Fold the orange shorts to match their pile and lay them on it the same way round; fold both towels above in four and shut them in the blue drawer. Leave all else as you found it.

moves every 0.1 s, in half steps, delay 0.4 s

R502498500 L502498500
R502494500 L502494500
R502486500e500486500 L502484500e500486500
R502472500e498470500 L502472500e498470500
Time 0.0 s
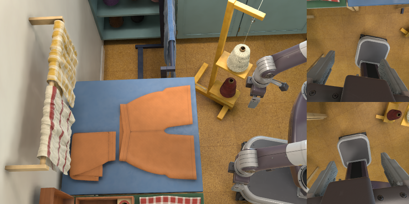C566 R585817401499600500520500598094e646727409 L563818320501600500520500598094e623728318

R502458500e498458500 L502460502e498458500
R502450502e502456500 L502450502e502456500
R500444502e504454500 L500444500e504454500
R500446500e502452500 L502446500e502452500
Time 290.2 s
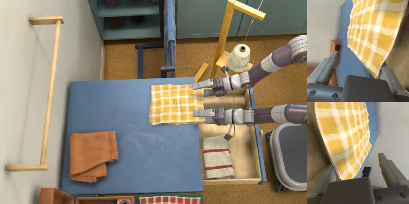C566 R530850424406534495466406498085e627776429 L530850392407534515535594502085e633785366

R506496499 L504496500
R504496500
hold
R502498500
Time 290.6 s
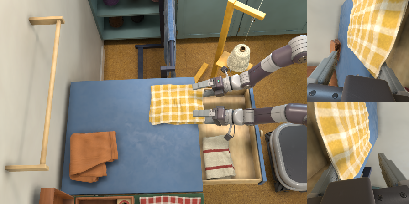C566 R530850424406534495466406498085e627776429 L530850392407534515535594502085e633785366

hold
R504498500500500500495 L504498500500500500495
R508498499 L508500499
R510498499500500500495 L510502499500500500495
R510500499 L510500499
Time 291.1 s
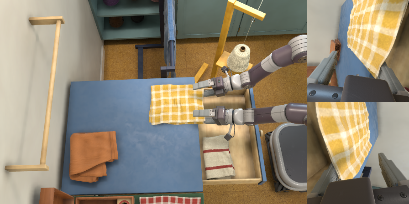C566 R530850424406534495466406498085e627775429 L531850392407534515535594502085e633784366

R510502499500500500495 L508500499500500502495
R510500499 L508500499
R508498499500500500495 L508502499500500500495
L506498499
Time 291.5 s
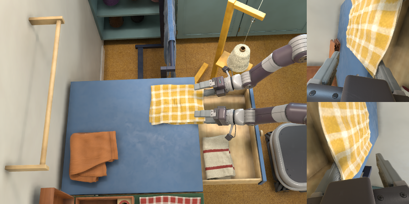C566 R532850424406534495466406499075e627775429 L532851392407534515535594502075e634784366

R504498500500500500495 L504498500500500500495
hold
R502498500500500500495 L502498500500500500495
hold
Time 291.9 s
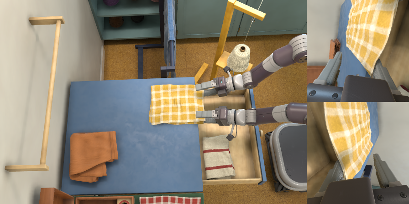C566 R533851424406534495466406499065e627774429 L533851392407534515534594502065e634784366

R502498498500500502495 L502498498500500500495
hold
R502498500502500500495 L502498498500500500495
hold
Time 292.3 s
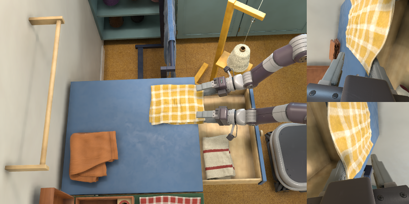C566 R533851424406535495465406499055e627774429 L533851393407534515534594502055e634784366

R502496500500500500495 L502498500500500500495
hold
R502498498500500500495 L502498500500500500495
hold
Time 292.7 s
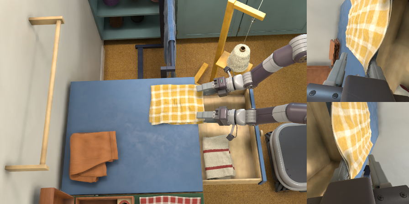C566 R533851424406534496466406498045e627775429 L533851392407534515535594502045e634784366

R502498500500500500495 L502496500500500500495
hold
R502496500500500500495 L504498498500500500495
hold
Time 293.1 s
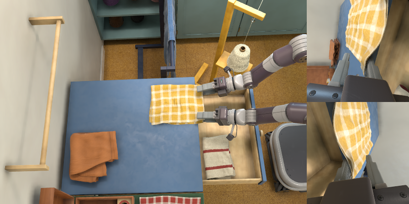C566 R533851424406534496466406498035e627774429 L533851393407534515535594501035e634784366

R502498498500500500495 L502498498500500500495
hold
R502498498500500500495 L502498500500500500495
hold
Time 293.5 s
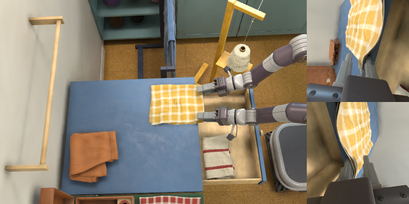C566 R533851424406534495466406498025e627774429 L533851392407534515535594501025e634784366

R502496500500500502495 L502498500500500502495
hold
R502498500500500500497 L502496498500500500497
L502496498
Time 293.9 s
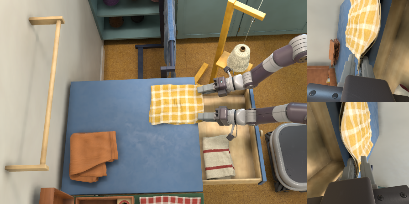C566 R533851424406535495465406498015e627774429 L533851392407534515535594501015e634784366

R502498500500500500497 L502498500500500500497
L502498500
hold
R502496498500500500504
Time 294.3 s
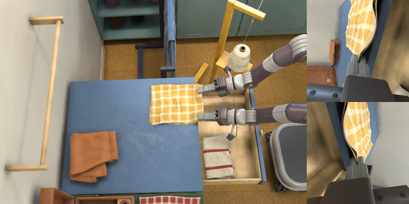C566 R533851424406534495466406498003e627774429 L533851392407534515534594501005e634784366

hold
R502482498 L504482500502500500504
R502460500500500498500 L504458500502500498500
R504442500 L504442500
R504436500502500496500 L504438500500500496500
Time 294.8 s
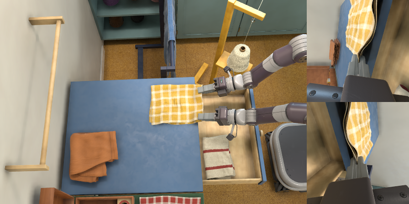C566 R533851424406534495466406499003e627774429 L533851393407534515534594501003e634784366

R502440498 L506438499500500496500
R502440498500500496500 L506438497
R504438500500500496500 L506438497500500496500
R506432499499500494500 L508434497499500494500
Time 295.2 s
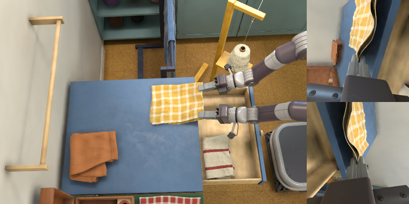C566 R533844424406535495465406499003e629768429 L534844393407535515535594502003e635777366

R510428497499500494500 L512428497499500492500
R514424497499498492500 L516424497501500492500
R516428497499498492500 L518428496501500494500
R518434496499500492500 L520434496499500494500
